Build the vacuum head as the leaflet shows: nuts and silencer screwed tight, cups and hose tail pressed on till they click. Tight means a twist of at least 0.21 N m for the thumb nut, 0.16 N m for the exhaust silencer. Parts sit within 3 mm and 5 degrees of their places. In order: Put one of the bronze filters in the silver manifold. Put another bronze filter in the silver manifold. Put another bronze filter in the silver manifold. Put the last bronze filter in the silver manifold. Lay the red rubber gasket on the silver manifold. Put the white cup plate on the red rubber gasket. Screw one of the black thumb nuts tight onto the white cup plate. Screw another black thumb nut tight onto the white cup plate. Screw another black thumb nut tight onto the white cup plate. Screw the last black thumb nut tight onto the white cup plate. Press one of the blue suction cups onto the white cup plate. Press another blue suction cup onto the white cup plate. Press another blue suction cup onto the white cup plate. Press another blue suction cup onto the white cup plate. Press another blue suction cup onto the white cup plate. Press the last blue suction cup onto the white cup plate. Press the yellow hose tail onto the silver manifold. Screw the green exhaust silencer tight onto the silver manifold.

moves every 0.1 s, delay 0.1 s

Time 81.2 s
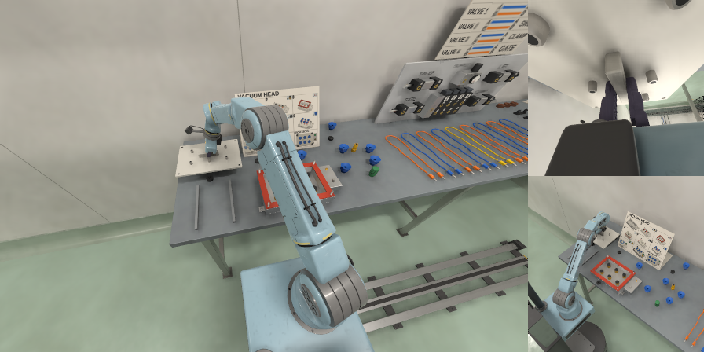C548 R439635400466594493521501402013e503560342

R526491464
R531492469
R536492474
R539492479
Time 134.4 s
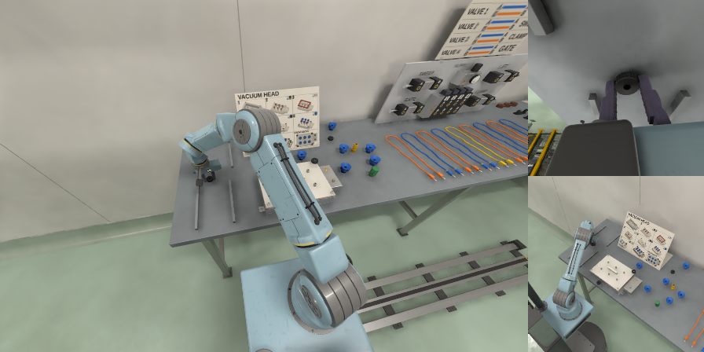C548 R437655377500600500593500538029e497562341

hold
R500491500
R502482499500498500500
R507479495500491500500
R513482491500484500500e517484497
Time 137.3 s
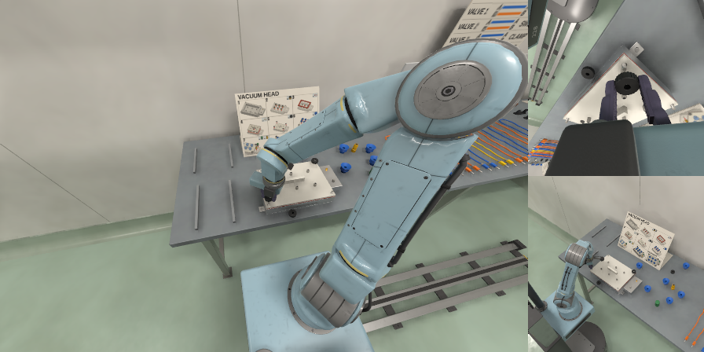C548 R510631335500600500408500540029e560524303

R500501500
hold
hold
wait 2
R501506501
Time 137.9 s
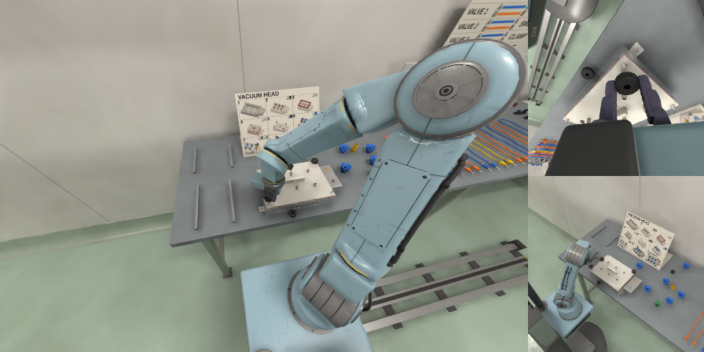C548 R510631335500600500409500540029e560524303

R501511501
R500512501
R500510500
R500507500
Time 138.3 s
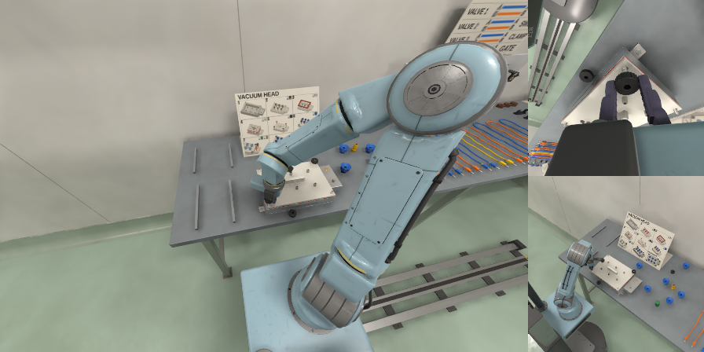C548 R510635336500600500409500540029e559526307

R500506501
R500506500
R500506500
R500505500
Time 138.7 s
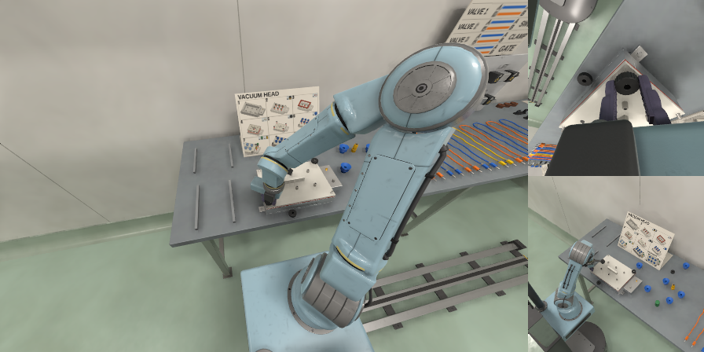C548 R510638336500600500409500540029e558527310

R500503500
R500502500
hold
hold
R499502499500512501500
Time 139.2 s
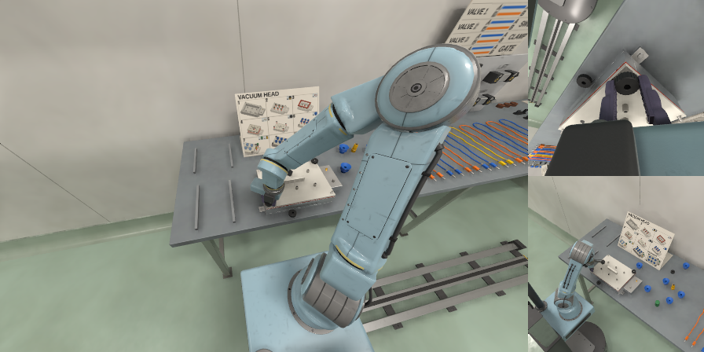C548 R510639336500600500409500540029e558527311

R499502497500525501500
R497501496500538500500
R496501495500548500500
R495502496500553500500
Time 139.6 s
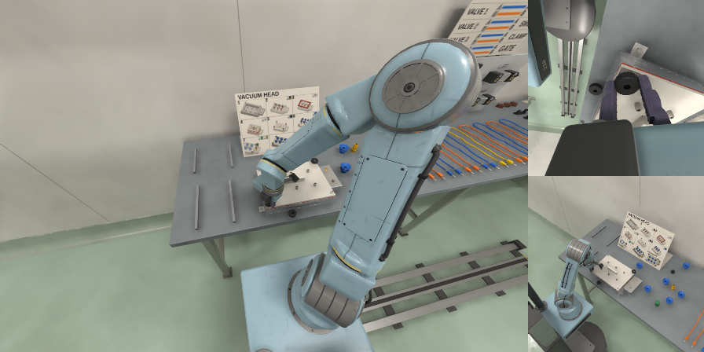C548 R509639334500600500442500582029e551524306

R494502497500553500500
R494502498500554500500
R493502499500554500500
R494502501500553500500
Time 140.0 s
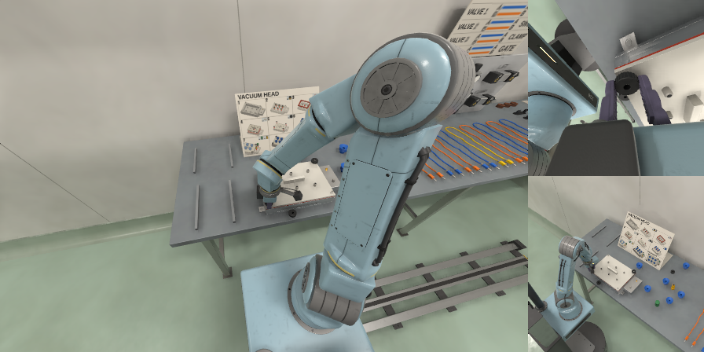C548 R506639334500600500520499598029e543522302

R494502502500553501500
R494502503500554501500
R495502504499553500500e491501502
R496502505499554500500e492501503
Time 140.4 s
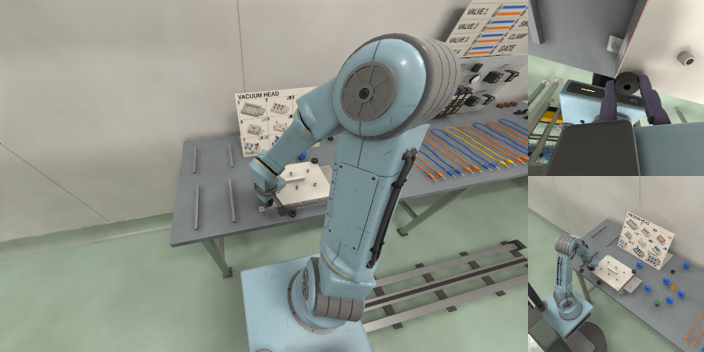C548 R504639335500600501584499554029e537522301

R497502505500554500500e491501502
R499502506500554500500
R500502506499554501500
R501502505500554501500
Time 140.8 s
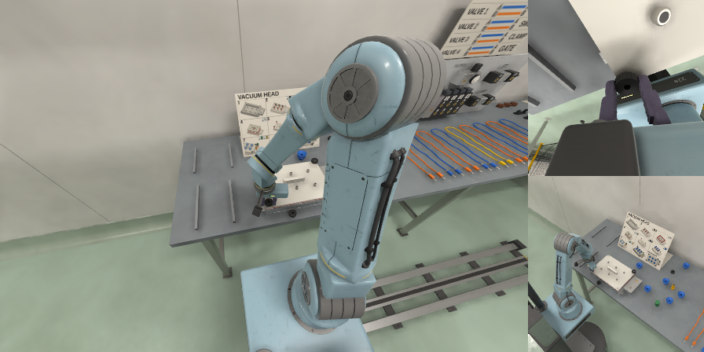C548 R503639338501600500597500476029e534522301

R502502505500553501500
R503502504500554501500
R504502504500555501500
R505502502500553501500
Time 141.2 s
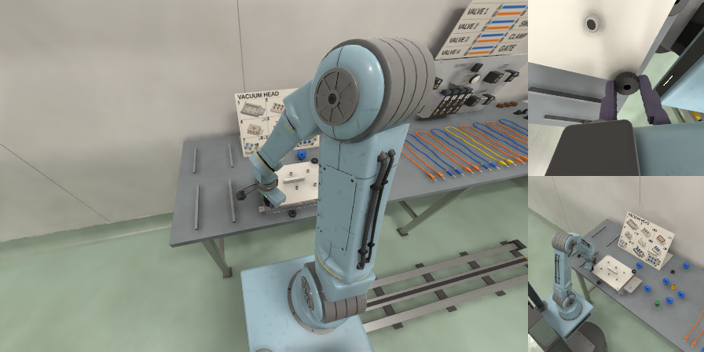C548 R504639340501600500559500419029e531522300

R506502502500554501500
R506502500500554501500
R506502499500553501500
R506502498500553500500
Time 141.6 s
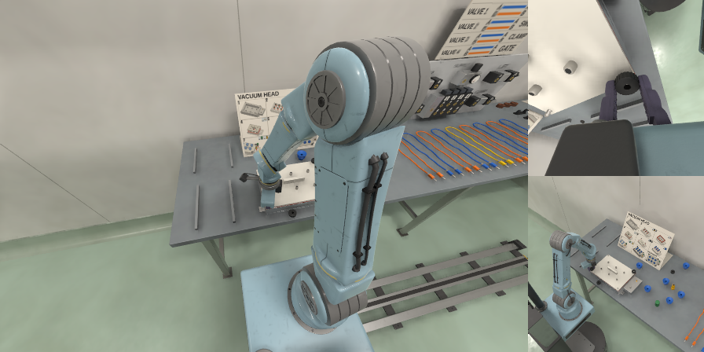C548 R507639341500600500481500402029e528522299

R505502497500551500500
R504502496500543500500
R502502497500532500500
R501502498500517500500
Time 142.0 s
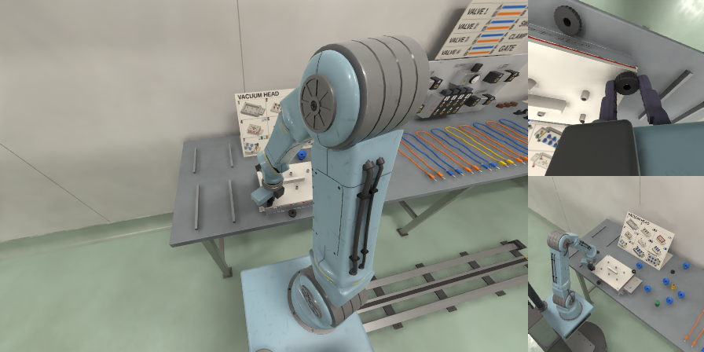C548 R509639339500600500420500439029e526521296

Re502500502
hold
hold
R499502500500500500514
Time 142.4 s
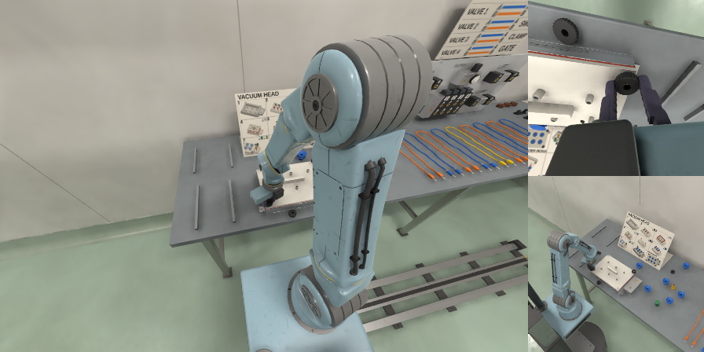C548 R509639339500600500417500444029e527521296

R499502500500500500510
R499501499
hold
R499500499500499500500
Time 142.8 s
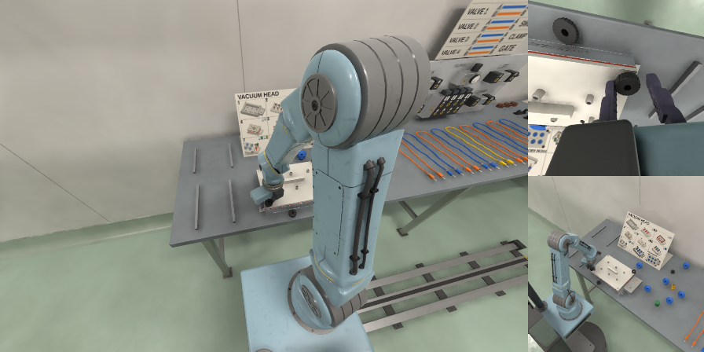C548 R509639339500600500417500444039e526521296

R500500501500493500500
R500499503500483501500
R498499505500467501500
R495500504500454500500
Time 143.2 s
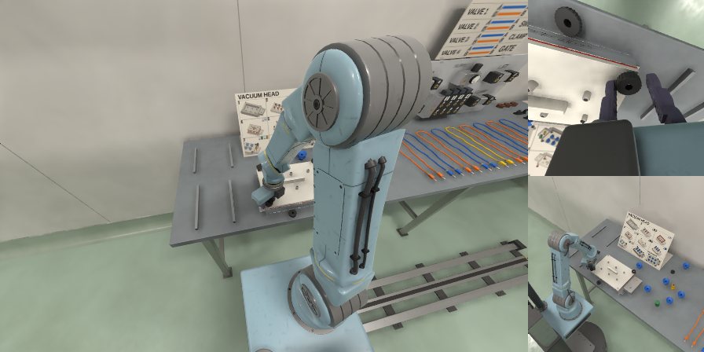C548 R509639340500600500430500429039e527521297

R492500503500449499500
R491500502500447500500
R492500500500447500500
R492500498500448500500
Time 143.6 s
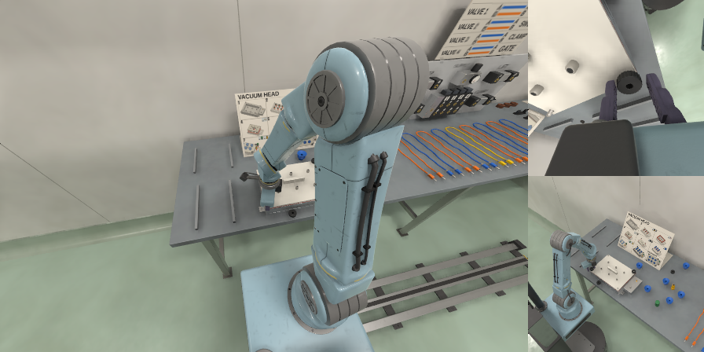C548 R506639341500600500510500400039e529522299

R492500496500447500500
R493500496500448500500
R495500494500447500500e508501504
R496500493500448500500e509500503
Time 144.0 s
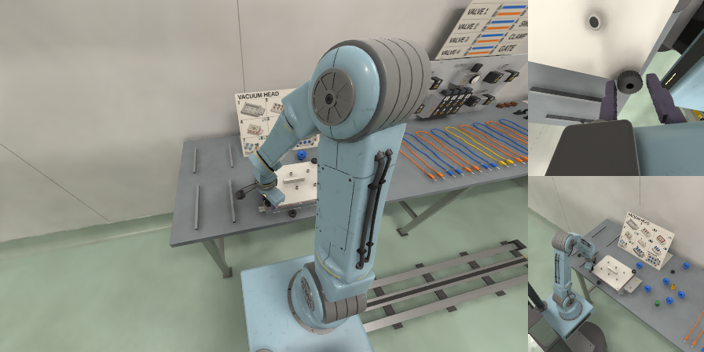C548 R503639339500600500579500438039e531522301

R498500492500447500500e508500501
R498500492500448500500e507500500
R500500492500447500500e508499500
R502500492501448500500e509499500
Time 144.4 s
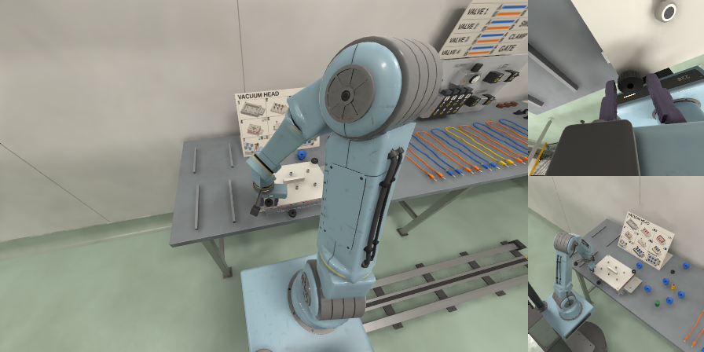C548 R502639336500600500600500504039e534522301

R504500492501448500500
R505500493500448500500
R506500495500448500500
R508500496500447500500
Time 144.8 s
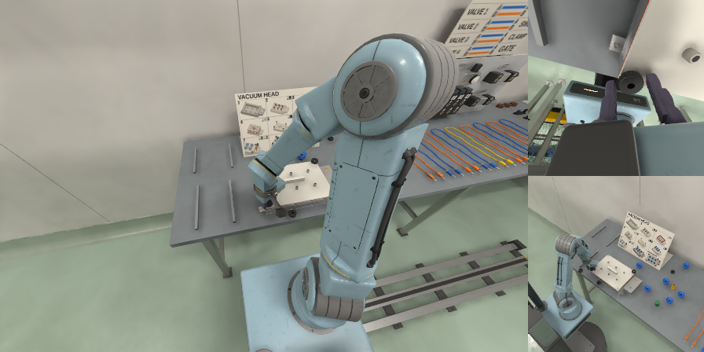C548 R504639333500600500559500581039e539522301

R509500497500447500500
R508500499500447500500
R508500501500448500500
R508500503500447500500e521505509
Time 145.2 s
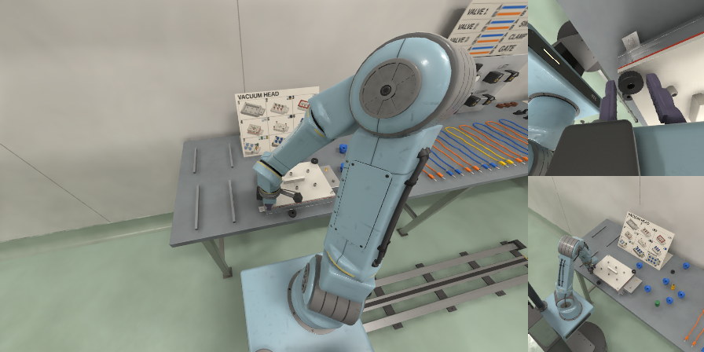C548 R508639332500600500482500598039e546523303

R507501504500448500500e523507511
R506500505500450500500e522507511
R504500505500459500500
R502500505500469501500
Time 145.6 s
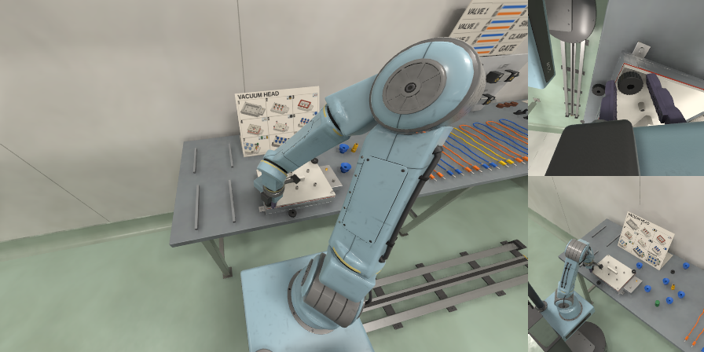C548 R510639334500600500420500561039e555525308

R500500504500481500500
R499500502500490500482
hold
hold
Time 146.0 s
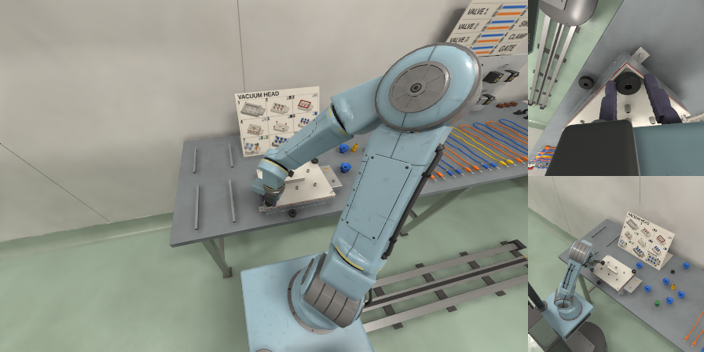C548 R510639335500600500410500543030e557527310

R500500500
hold
hold
R500500500500502500500
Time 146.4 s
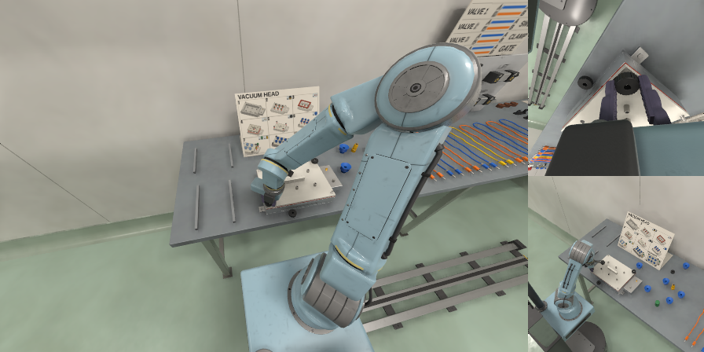C548 R510639336500600500410500544029e557527310

R500500499500512500500
R499500498500524500500
R497500496500537500500
R496500496500547500500
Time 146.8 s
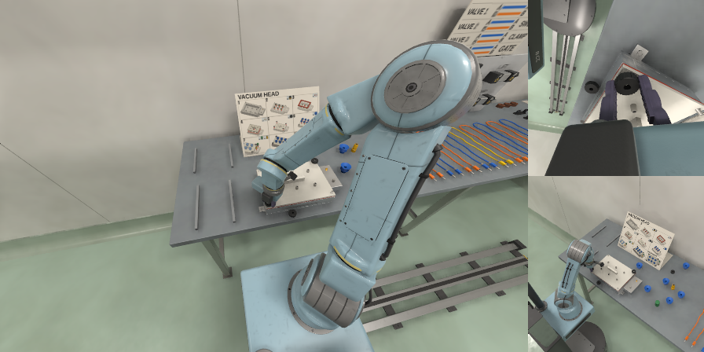C548 R509639335500600500424500565029e555526308

R495500496500552500500
R494500497500552500500
R494500498500553500500
R494500499500553500500
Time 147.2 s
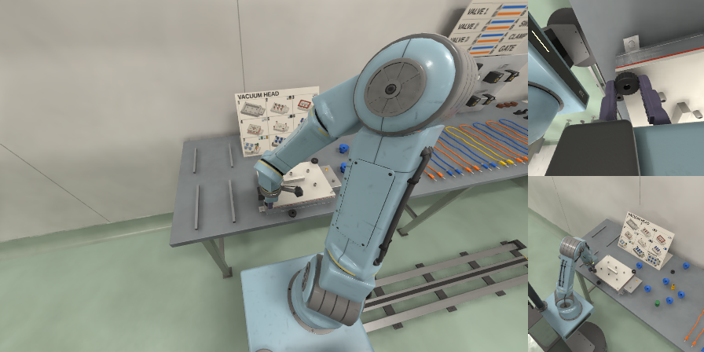C548 R507639333500600500492500600029e546523303

R494500501499552500500
R495500502499552500500
R495501503500553500500
R496501503499552500500e492500501
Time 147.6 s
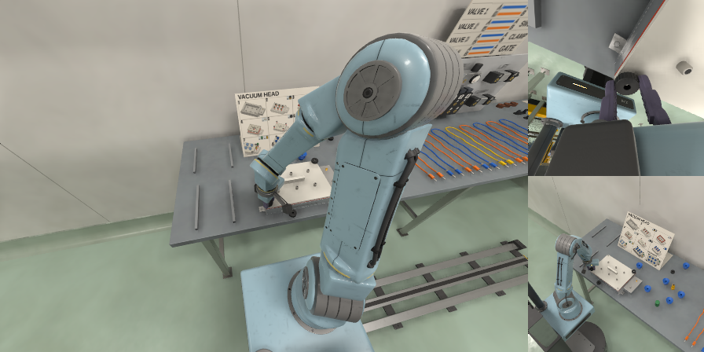C548 R504639334500600501567500575029e539522301

R497500504499552500500e493501502
R498501505499554500500
R499501505499553500500
R500501505499553500500
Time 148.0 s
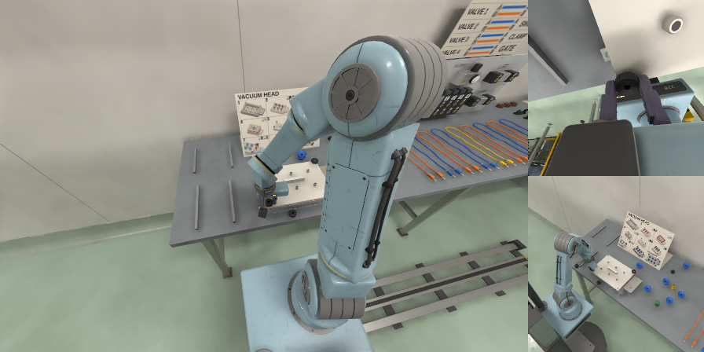C548 R503639337501600500600499495029e534522301

R501501505500553501500
R502501504500552501500
R503501504499553501500
R504501503499553501500
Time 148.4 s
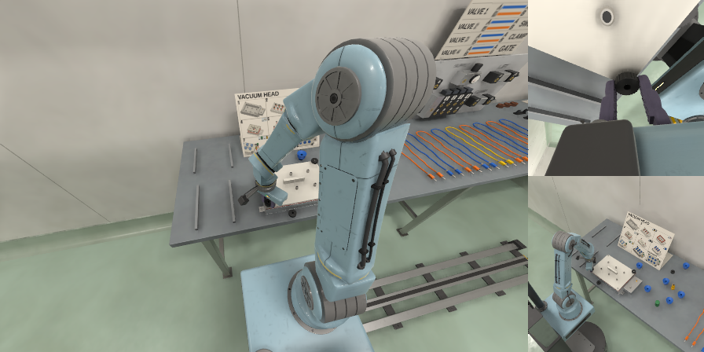C548 R504639340500600500565500424029e530522300

R505501502500553500500
R505501501500552500500
R505501500500552501500
R506501499500553500500e499499497
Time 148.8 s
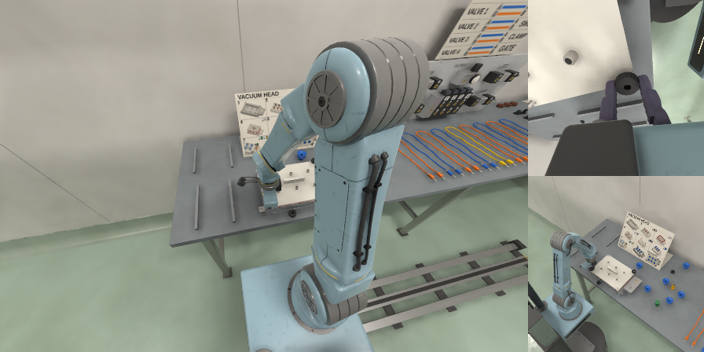C548 R507639341500600500490500400029e528522298

R505501498500552500500
R505501497500551500500
R503501497500541500500
R502501497500530500500
